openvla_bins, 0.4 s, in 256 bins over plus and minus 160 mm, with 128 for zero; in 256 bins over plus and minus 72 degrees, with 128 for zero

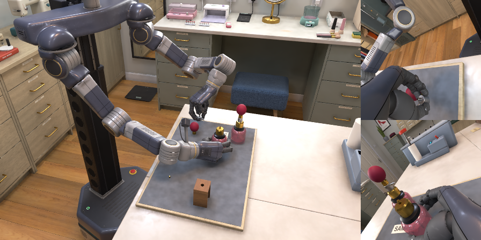R 147 81 1140, 38 -17 91, 92 22 -34, 52, tips 15 12 125, 24 80 125, 6 79 125, -10 43 56, -22 42 50. L 82 -14 1258, 8 90 42, 92 -22 31, 11, tips 16 -34 124, 24 -59 125, 7 -60 125, -10 -41 57, -22 -41 52. Base. Camera 767, -1 -83 -56

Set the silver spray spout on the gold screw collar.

128 128 128 128 128 128 99 128 128 128 128 128 128 128 128 128 128 128 128 128 128 128 148 116 65 128 116 119 0 128 128 128 128 128 128 128 128 128 127 127 127 128 127 127 128 128 128
